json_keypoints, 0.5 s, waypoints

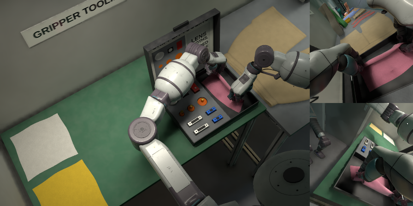R 689 -119 51, 0 0 -100, -31 95 0, 0, tips 18 47 153, 26 64 155, 6 62 154. L 866 -65 48, 0 0 -100, -30 95 0, 0, tips 21 -65 149, 30 -81 154, 6 -85 153. Base. Camera -17 433 1490, 48 -10 -87, -27 -96 -4
{"right": {"points": [689.3, -118.6, 170.5, 691.8, -128.3, 50.5, 685.7, -109.2, 50.5], "thumb": [18.3, 47.2, 153.5], "index": [25.7, 63.6, 154.9], "middle": [6.3, 62.4, 154.1]}, "left": {"points": [866.1, -65.5, 168.1, 863.4, -55.7, 48.1, 869.4, -74.8, 48.1], "thumb": [20.7, -64.5, 149.2], "index": [30.3, -80.9, 154.0], "middle": [5.6, -84.6, 152.6]}, "base": [0.0, 0.0, 0.000]}

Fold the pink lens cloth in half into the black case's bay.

{"right": {"points": [685.4, -112.7, 184.0, 688.0, -122.4, 64.0, 681.8, -103.3, 64.1], "thumb": [24.0, 73.7, 143.3], "index": [28.3, 44.6, 147.3], "middle": [6.7, 55.6, 150.8]}, "left": {"points": [862.6, -57.7, 180.2, 859.9, -47.8, 60.2, 865.9, -66.9, 60.1], "thumb": [23.4, -76.6, 143.5], "index": [29.7, -68.2, 150.1], "middle": [5.6, -84.7, 152.4]}}
